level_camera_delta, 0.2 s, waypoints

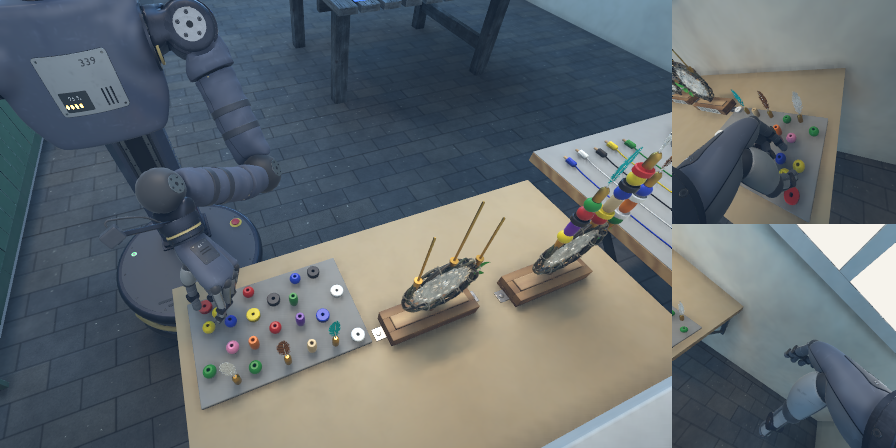R -515 327 170, 0 100 0, 41 0 -91, 96, tips 15 -12 123, 21 106 124, 4 106 125, -13 107 122, -28 104 102. L -219 577 273, -16 94 -30, -88 0 47, 19, tips 15 -23 124, 15 -71 126, 6 -44 74, -10 -40 66, -21 -39 60. Base. Camera 1362, 1 77 64, 100 -2 0

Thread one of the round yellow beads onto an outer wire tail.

R500500500t500500500 L498507496500500500501t500501500i500500499m500500500l499500499 B500500500
